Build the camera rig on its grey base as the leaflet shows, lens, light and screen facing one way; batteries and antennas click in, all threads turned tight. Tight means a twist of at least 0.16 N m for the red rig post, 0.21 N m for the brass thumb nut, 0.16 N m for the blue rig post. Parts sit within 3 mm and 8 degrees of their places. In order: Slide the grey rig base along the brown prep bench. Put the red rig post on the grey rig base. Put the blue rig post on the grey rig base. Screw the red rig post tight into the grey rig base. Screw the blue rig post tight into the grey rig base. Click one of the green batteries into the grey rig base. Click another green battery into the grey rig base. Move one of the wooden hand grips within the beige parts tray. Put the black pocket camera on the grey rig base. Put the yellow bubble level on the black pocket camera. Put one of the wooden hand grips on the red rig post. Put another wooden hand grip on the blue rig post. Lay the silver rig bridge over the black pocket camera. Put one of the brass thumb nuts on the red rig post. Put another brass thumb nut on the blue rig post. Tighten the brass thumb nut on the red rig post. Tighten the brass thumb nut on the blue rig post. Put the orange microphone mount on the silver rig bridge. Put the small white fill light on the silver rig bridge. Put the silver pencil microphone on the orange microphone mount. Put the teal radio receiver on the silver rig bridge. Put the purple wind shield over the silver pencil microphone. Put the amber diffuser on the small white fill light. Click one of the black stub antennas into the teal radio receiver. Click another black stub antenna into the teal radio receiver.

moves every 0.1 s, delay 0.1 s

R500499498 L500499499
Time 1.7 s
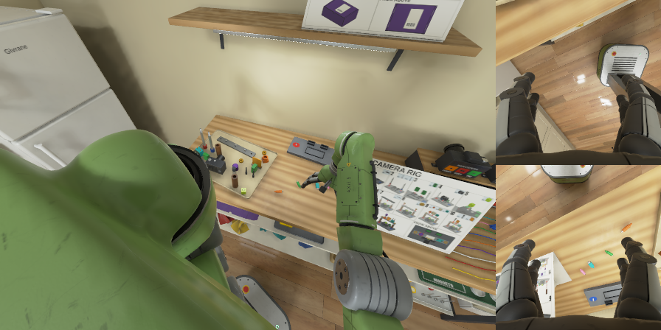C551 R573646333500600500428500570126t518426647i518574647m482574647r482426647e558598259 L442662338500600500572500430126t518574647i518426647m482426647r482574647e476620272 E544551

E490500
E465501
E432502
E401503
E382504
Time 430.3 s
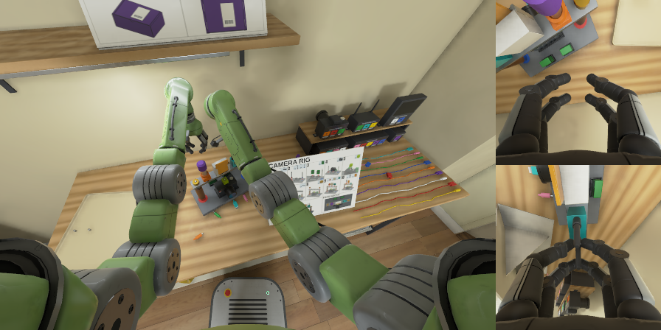C552 R495639376523596515447499585006t518489646i518511647m482505645r482494646e518600301 L447638379500600498400500494023t518520647i518480646m482480646r482519646e451592304 E500552

R501502498
R501501498
hold
hold
Rt500516492i500476488m500479488r500521488
R501502499t500524486i500465478m500468478r500531479
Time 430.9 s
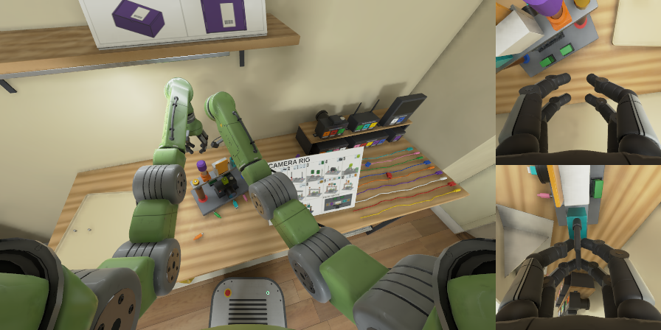C552 R495640376523596516447499585006t518489646i518511647m482505645r482495645e518600301 L447638379500600498400500494023t518520647i518480646m482480646r482519646e451592304 E500552

R501504499t501525485i500463477m500467477r500532478
R501507498t501525485i500463476r500533477
R501510498m500467477
R501513498
hold
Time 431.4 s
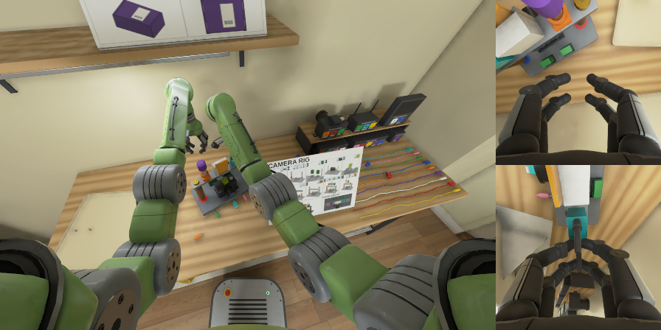C552 R495641377522596516447498585005t518490645i518511646m482504645r482495645e518601302 L447638380500600498400499494023t518520647i518480646m482480646r482519646e450592305 E500552

hold
R501506498
R501502498
R502499498
R503497498t499519490
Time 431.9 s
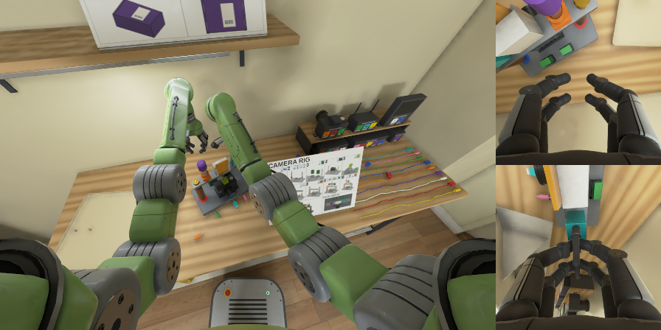C552 R495641376522596515447499585000t520495643i518505645m482504645r482495645e519600301 L447638379500600498400500494023t518520647i518480646m482480646r482519646e451592304 E500552

R503496498
hold
hold
hold
L501499499
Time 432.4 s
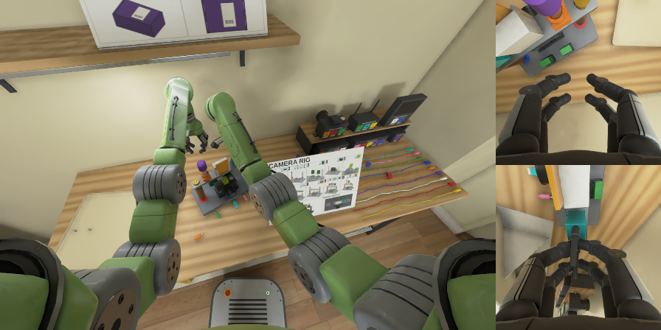C552 R495641376523596515447499585000t520495644i518505645m482504645r482495645e518600301 L447638379500600498400500494023t518520647i518480646m482480646r482519646e451592304 E500552

Ri500469479r500532478
Rt499511493i500479486m500477485r500523485
R503497499t499497500i500498497m500498497r500503497
Rt499487502i500513501m500513501r500488501
Rt499486503i500516503m500515502r500486502
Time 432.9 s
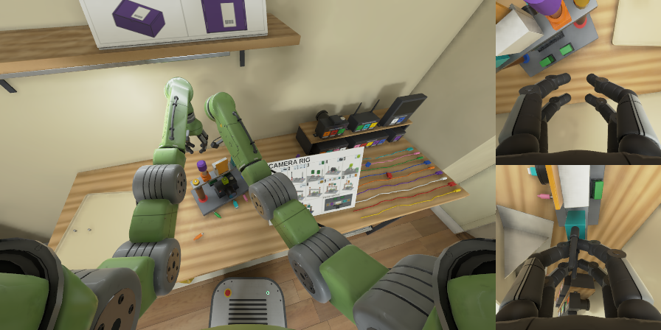C552 R496640376523596515447499585005t519488645i518509644m482509645r482490645e518600301 L447638379500600498400500494023t518520647i518480646m482480646r482519646e451592304 E500552

Rt499488503m500513502
Rt500495501r500493501
hold
R500497498
R501484498
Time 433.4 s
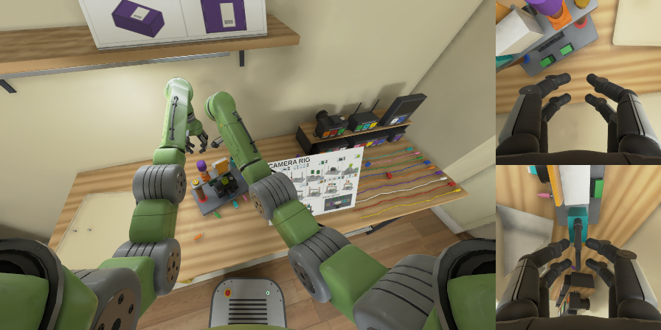C552 R495640376523596515447499585023t519480647i518519647m482519647r482480647e518600301 L447638379500600498400500494023t518520647i518480646m482480646r482519646e451592304 E500552

R501469499
R501463499
R501466498
R502478498
hold
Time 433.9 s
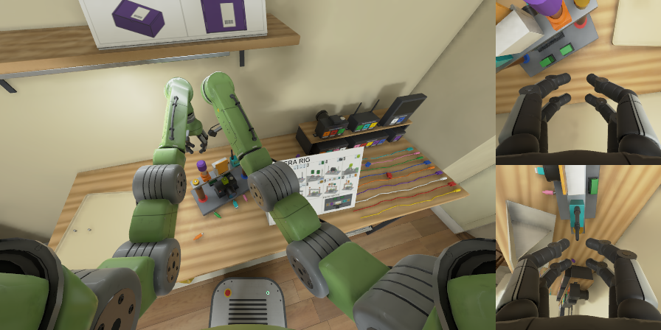C552 R495624376523596516447499585023t519480647i518519647m482520647r482480647e518589303 L447638379500600498400500494023t518520647i518480646m482480646r482519646e451592304 E500552

hold
hold
R523500501500504500500 L500498515
R544501503500508500500e522503503 L500496530
R550503504500509500500e525498501 L501495529e499489521
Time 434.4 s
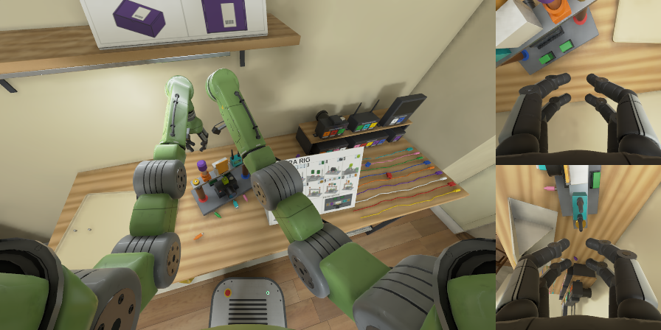C552 R505624378524596514452499588023t519480647i518519647m482520647r482480647e523590303 L447638386500600498400500494023t518520647i518480646m482480646r482519646e451588311 E500552

R546502504500509500500 L501497520e499490521
R535500501500507500500 L501498509e499493513
R522500499500504500500 L500497501e500498505
R511499498500502499500 Le500500502
hold
